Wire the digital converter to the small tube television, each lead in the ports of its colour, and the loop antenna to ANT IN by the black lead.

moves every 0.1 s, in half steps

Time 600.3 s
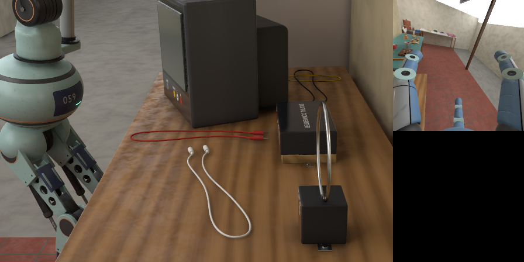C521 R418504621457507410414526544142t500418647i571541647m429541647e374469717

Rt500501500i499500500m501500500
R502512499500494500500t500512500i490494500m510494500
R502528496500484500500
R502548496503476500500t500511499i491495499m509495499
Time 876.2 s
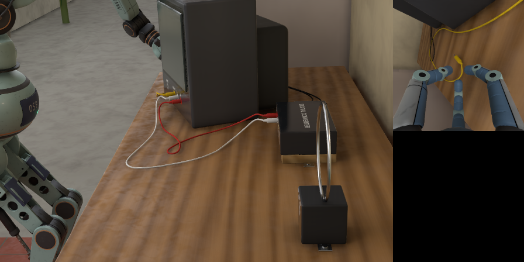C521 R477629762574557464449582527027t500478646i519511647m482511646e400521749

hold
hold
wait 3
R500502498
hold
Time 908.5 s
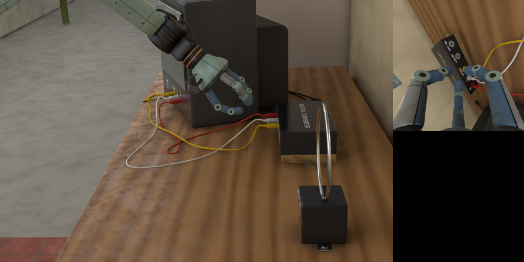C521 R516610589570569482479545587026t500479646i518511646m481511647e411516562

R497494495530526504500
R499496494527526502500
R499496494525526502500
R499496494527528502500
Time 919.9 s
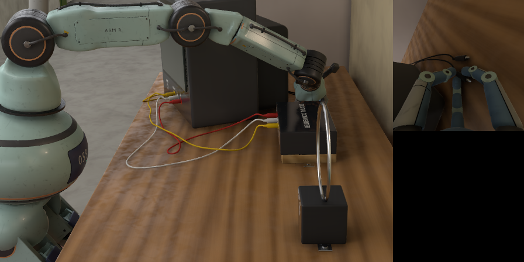C521 R571637668514562577507577437013t500486646i514507647m487503646e485562604

Rt500501498i495497496m505501497
R500502500t500503497i491496494m509499495
Rt500505497
Rt500505498i491496496m509499497
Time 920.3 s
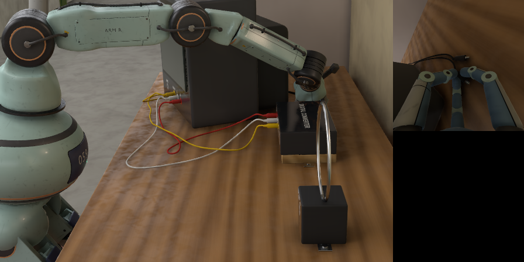C521 R571638668514562577507577437007t500490643i512506645m489502644e485562604

hold
hold
hold
hold
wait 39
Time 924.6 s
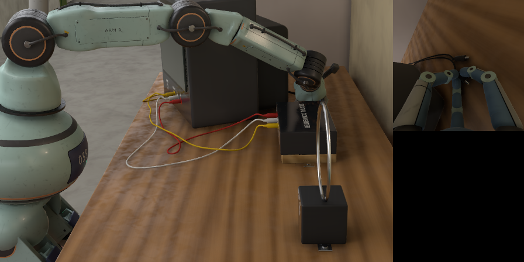C521 R571638668514562578507578437005t500492643i511505645m489501645e485562604

R500494498
R500490494
R501484487
R499480480
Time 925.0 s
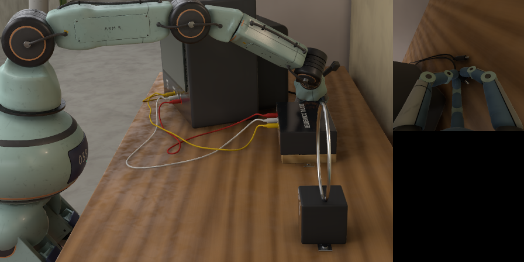C521 R571635667514562578507578437005t500492643i511505645m489501645e485560603

R499474471
R500472465
R501470461
R501474465
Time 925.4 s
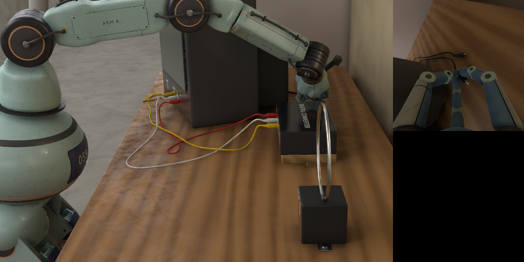C521 R571629659514561578507578437005t500492643i511505645m489501645e485552600

R500482477
hold
hold
hold
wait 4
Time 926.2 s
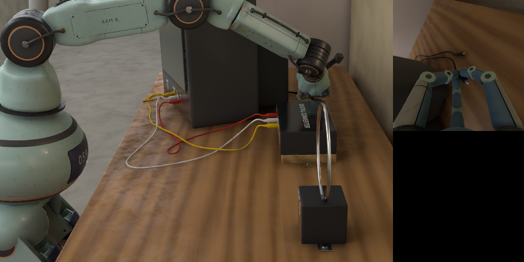C521 R571627657514562578507578437005t500492643i511505645m489501645e485550598

hold
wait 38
R505488486499510502500
R510476473495520505500
R515466461494528508500
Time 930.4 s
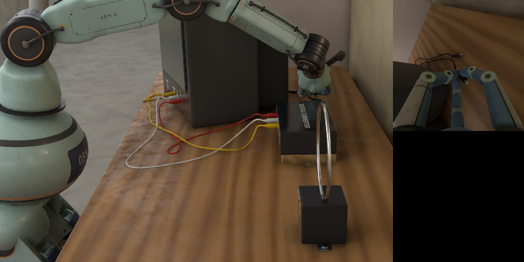C521 R572625654519563575501577436005t500492643i511505645m489501645e484545597

R516462457494534508500
R517460452492536508500
R517460446491536506500
R516470440493538506500
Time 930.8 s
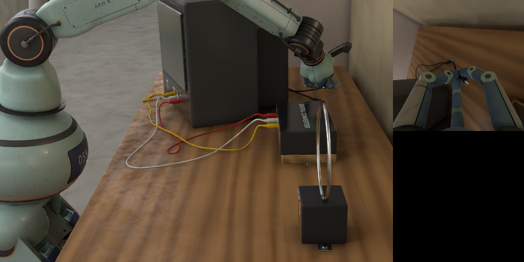C521 R577616642535569564477572435005t500492643i511505645m489501645e480531595

R513478437495538505500
R512486433497536503500
R511490427497536503500
R508492426497536503500
